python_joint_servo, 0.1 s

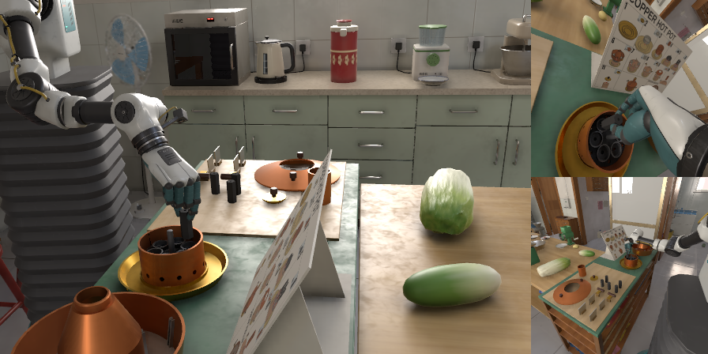R joints 20 45 64 26 -57 26, 474 -645 131, 0 0 -100, 77 -64 0, 8, tips 15 30 124, 16 60 125, 7 45 63, -10 43 55, -22 42 51. Torso joints 444. Base. Camera 654 -1599 567, -2 93 -36, 100 0 -4
arm.servo_j([0.351, 0.789, 1.123, 0.455, -0.994, 0.459])
arm.gripper.move(0.008)
arm.move_thumb(0.015, 0.030, 0.124)
arm.move_index(0.016, 0.060, 0.125)
arm.move_middle(0.007, 0.045, 0.063)
arm.move_ring(-0.010, 0.043, 0.055)
arm.move_little(-0.022, 0.042, 0.051)
torso.move(0.444)
base.move(0.000, 0.000, 0.000)

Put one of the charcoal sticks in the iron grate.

arm.servo_j([0.351, 0.785, 1.122, 0.440, -0.998, 0.480])
arm.gripper.move(0.000)
arm.move_thumb(0.019, 0.061, 0.111)
arm.move_index(0.022, 0.030, 0.110)
arm.move_ring(-0.010, 0.043, 0.056)
arm.move_little(-0.021, 0.041, 0.051)
